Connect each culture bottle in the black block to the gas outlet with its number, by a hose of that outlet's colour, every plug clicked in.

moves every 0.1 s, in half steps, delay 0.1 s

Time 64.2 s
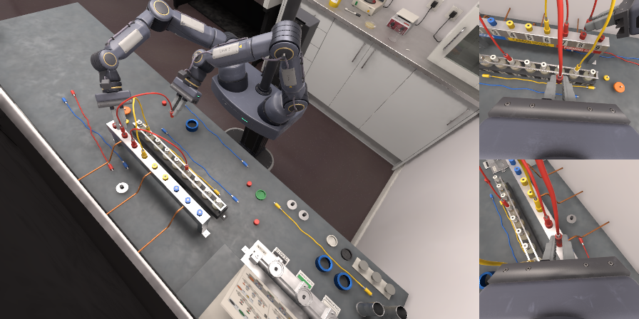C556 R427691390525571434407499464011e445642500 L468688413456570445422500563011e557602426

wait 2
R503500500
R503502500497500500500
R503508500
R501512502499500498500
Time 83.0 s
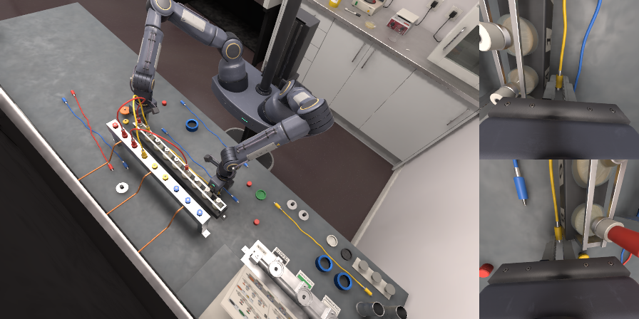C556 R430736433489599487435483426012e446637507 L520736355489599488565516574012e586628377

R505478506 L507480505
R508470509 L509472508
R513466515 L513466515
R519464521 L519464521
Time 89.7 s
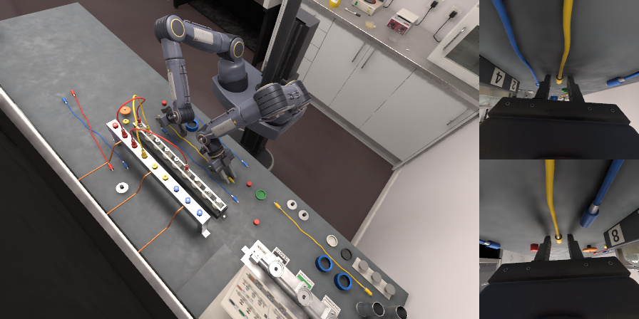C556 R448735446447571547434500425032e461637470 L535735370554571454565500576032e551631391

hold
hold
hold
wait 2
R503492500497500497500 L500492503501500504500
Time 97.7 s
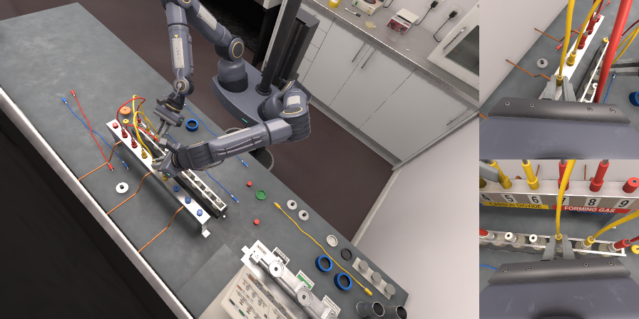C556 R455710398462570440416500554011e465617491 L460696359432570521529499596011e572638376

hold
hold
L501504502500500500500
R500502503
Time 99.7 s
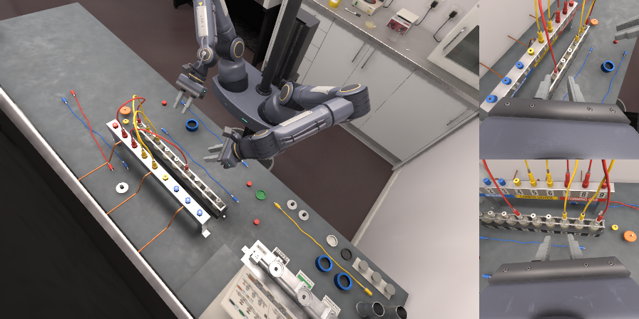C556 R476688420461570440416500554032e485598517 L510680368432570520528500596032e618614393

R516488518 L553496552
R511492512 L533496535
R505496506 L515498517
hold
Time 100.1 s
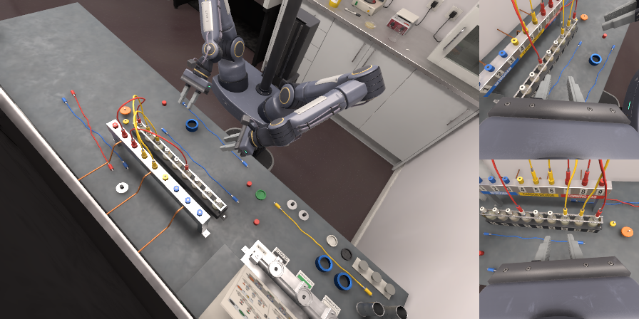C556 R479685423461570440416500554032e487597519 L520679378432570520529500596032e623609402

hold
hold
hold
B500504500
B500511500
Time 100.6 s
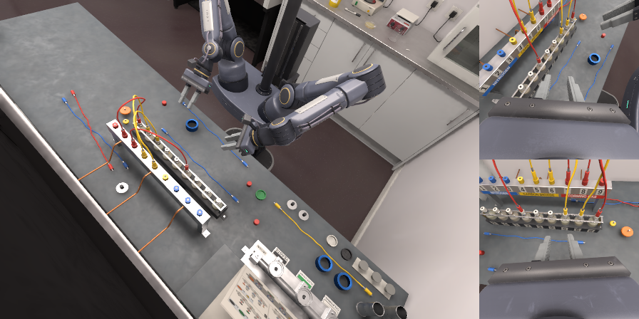C556 R479685423461570440416500554032e487597520 L520679378432570521529500596032e623609402

B500520500
B500529500
B500537500
B500544500
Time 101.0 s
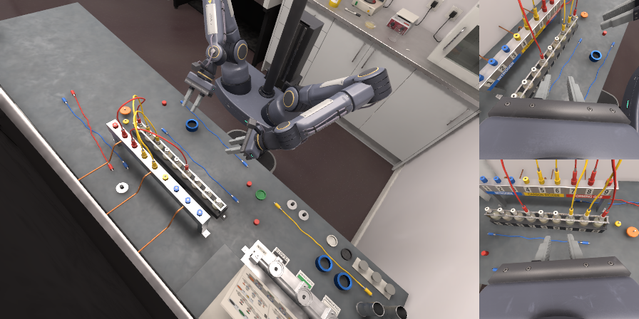C556 R484685419461570440416500554032e493597514 L525679373432570521529500596032e629609397

B500549500
B500555500
B501560500
B501565500
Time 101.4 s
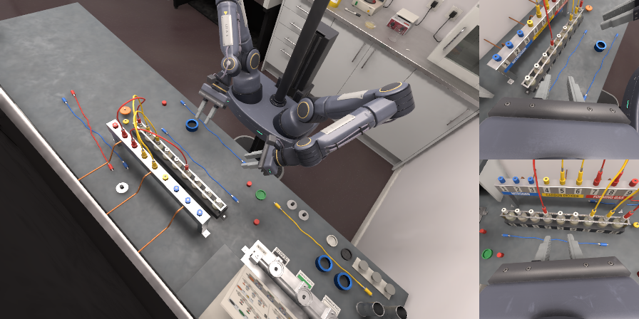C556 R499685404461570440416500554032e508597500 L541679359432570521529500596032e644609383

B500569500
B500570500
B500572500
B500572500
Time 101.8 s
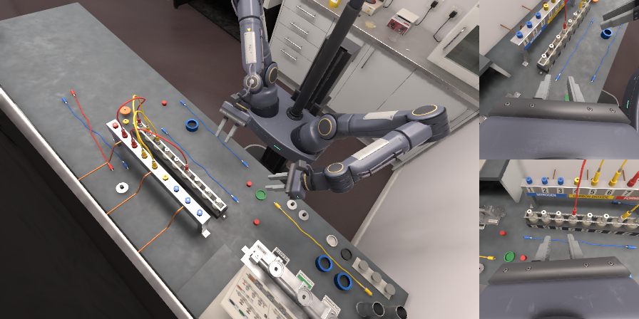C556 R520685385461570440416500554032e529597481 L562679339432570521529500596032e665609363

B500571501
B500569501
B500568500
B500562500
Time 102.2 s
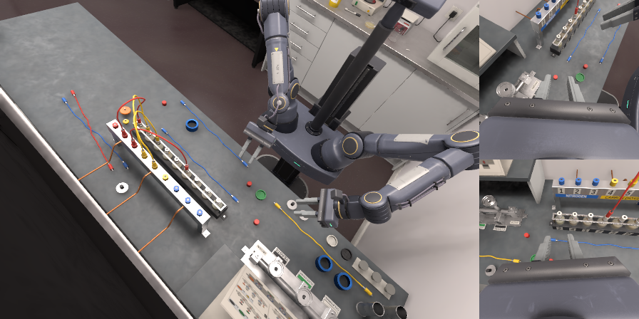C556 R546685361461570440416500554032e557597455 L587679316432570521529500596032e693609338

B500559500
B500554500
B500547500
B500540500
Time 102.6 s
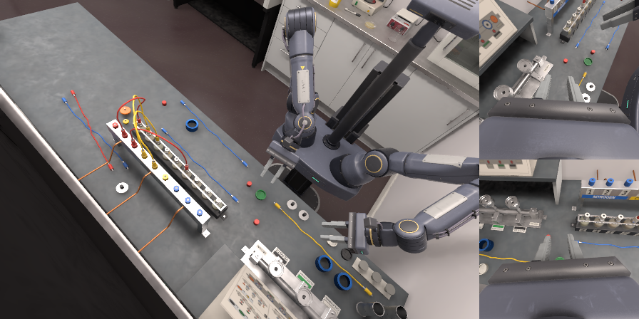C556 R562685346461570440416500554032e570597442 L604679300432570521529500596032e707609325

B500533500
B501525500
B501517500
B500509500
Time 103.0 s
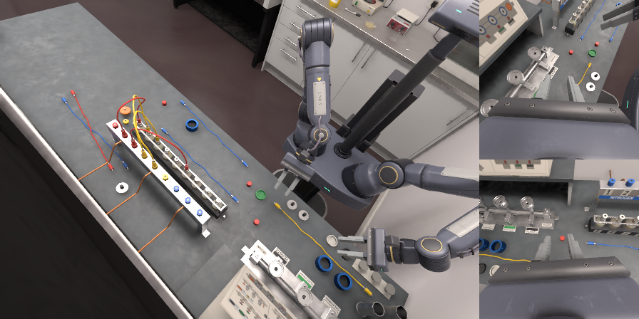C556 R573685336461570440416500554032e581597432 L614679291432570521529500596032e717609315

hold
hold
hold
hold
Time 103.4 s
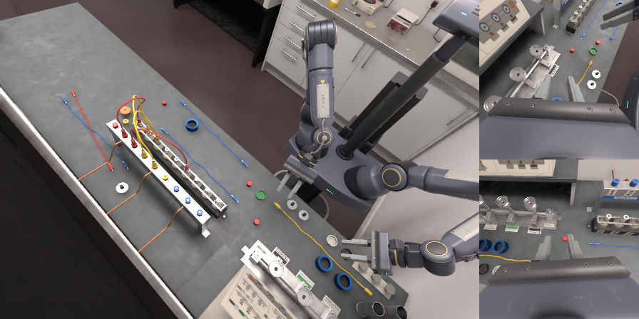C556 R574685335461570440416500554032e583597431 L616679289432570521529500596032e719609313

hold
hold
hold
R503502503506496500500 L506502500497502497491
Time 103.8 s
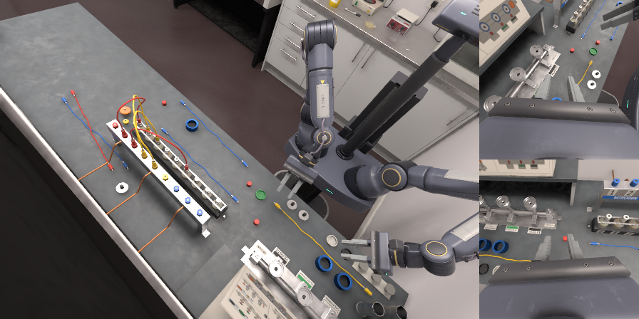C556 R574685335461570440416500554032e583597431 L616679289432570521529500596032e719609313

R505506503511492501500 L513508497495502491500
R507512505521488503500 L523516493490504482500
R509518508528482505500 L533522489486506475500
R511522509537476505500 L541526483481508469500
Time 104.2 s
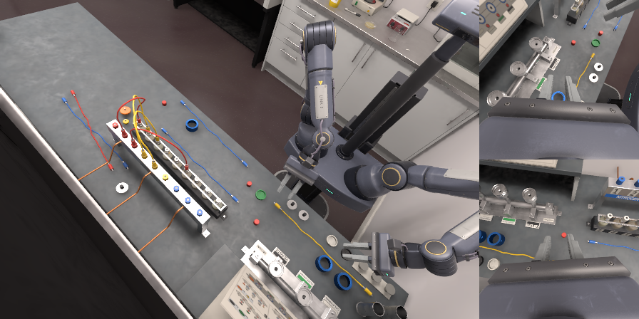C556 R575687335464576446412493548032e582597430 L619682288439577518531502595023e718608314

R514526509541474504500 L547530480480510465500
R515526511544472504500 L549530480480510465500
R513526512544472504500 L549530480480510465500
R513524512542472506500 L549528480478510463500
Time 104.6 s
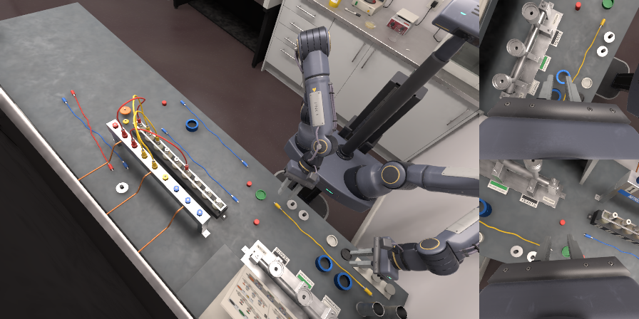C556 R578694337471590467405478522032e576601421 L631690283464593508540508591023e713605316

R512522511543472507500 L548528479478510463500
R512522511545472506500 L550528478480510465500
R512522511544472504500 L550528478480508465500
R511522512542472506500 L551526479477508465500
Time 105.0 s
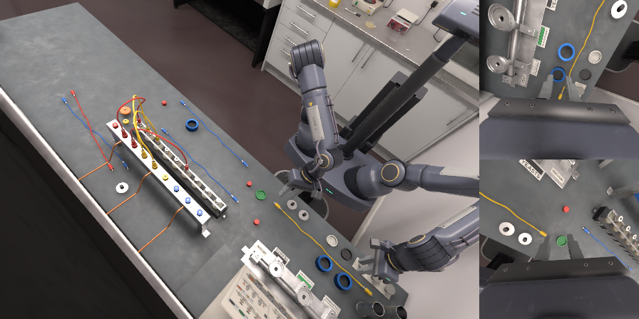C556 R581698339472595489404472497032e573604412 L640695278487599497548509587023e710604315

R509520513542474506500 L549524480478510466500
R511520512543472507500 L551524479478510463500
R509520511543472507500e496538429 L550524478478510463500
R509520511542474506500 L547524477480510465500
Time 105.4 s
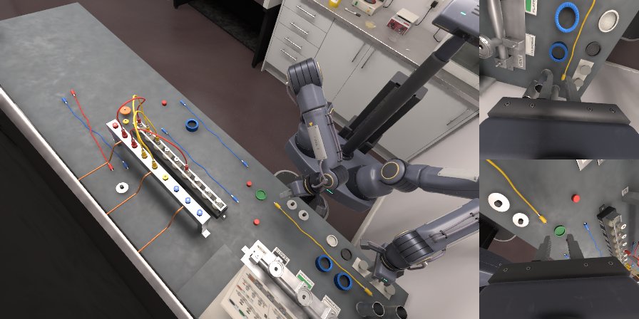C556 R583703341467593516410474466032e571612394 L651702272515597479557509581023e705605312

R508518512542474506500 L548522479480510465500
R508516512542472506500 L548520479478510463500
R508518512545472506500 L548520479478510463500
R508520509542474506500 L545522479480508465500e470526463
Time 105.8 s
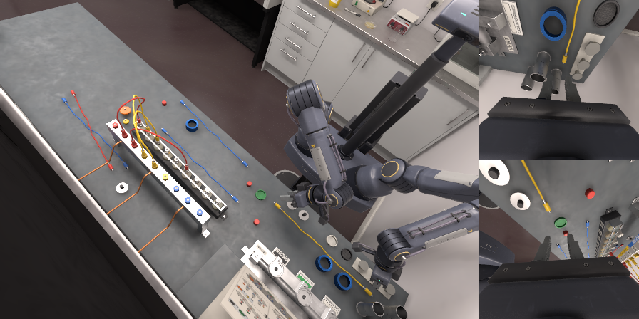C556 R584707343460585534419484444032e573618383 L660706268535587465564505576023e701607309

R507522508537476505500 L539526481481508469500
R505532506530480503500 L533534487483506475500
R502544506521486503500 L523544493490506482500
R501554504513492502500 L510554496494504490500
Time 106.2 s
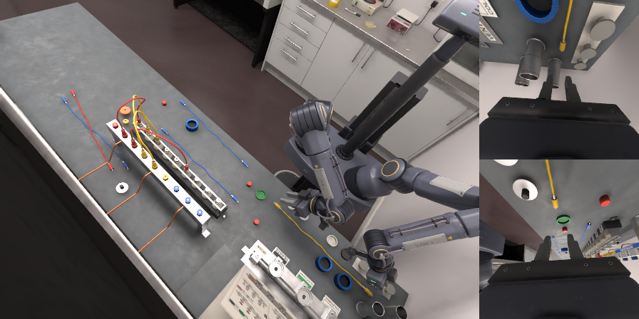C556 R586714344450572548430499429032e577628369 L669714264550572452569501572023e692614299

R503560503 L506562500
R500554503e494538478 L501554502
R500540503 L500540503
R500524503 L500522503
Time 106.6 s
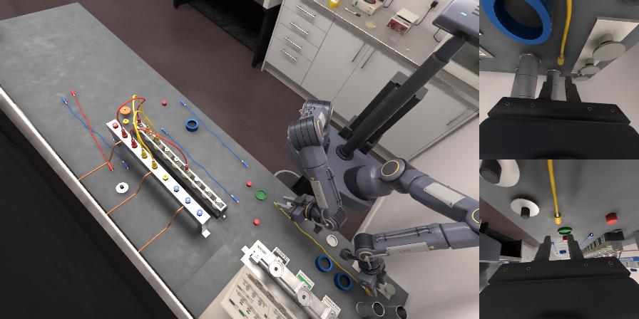C556 R586725344449570549431500428032e578635364 L669725263551570450570500572023e688621294

R501510502 L501508504
R500502503 L501500504
hold
hold
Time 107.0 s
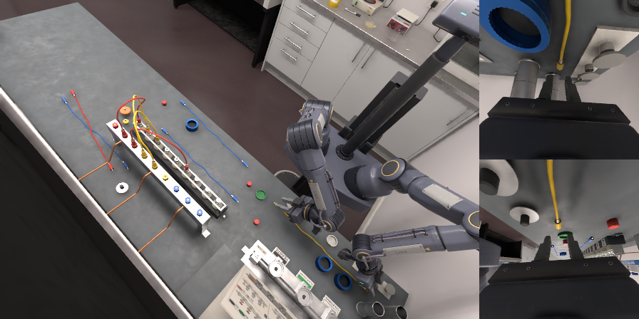C556 R586727344449570549431500428032e577637363 L669727263551571450570500572023e687623292

hold
R501504502 L501504502
R501510502 L501510502
R500520500 L500518500
R498526501 L500524500
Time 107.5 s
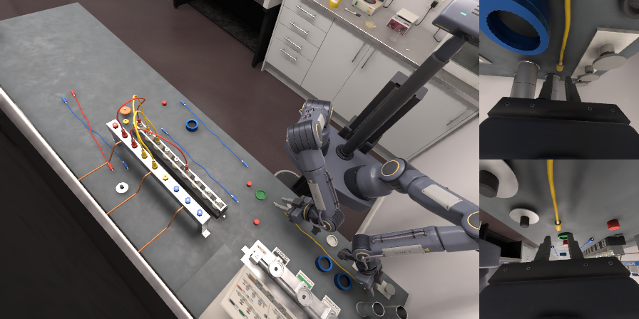C556 R586728344449571549431500428032e578637363 L669728263551571451570500572023e686624292

R500526503 L501526502e495526483
R500524503 L500524503
R501516502 L500516503
R500510503 L500508503
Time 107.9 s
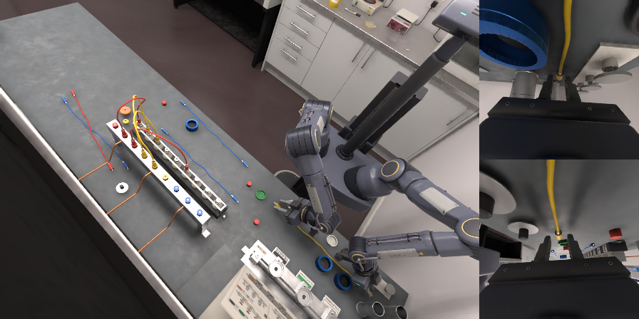C556 R586734344449570549431500428032e578641361 L670734263551571451570500572023e685629288

hold
hold
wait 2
R501498502500500500468 L500498503500500500477
hold
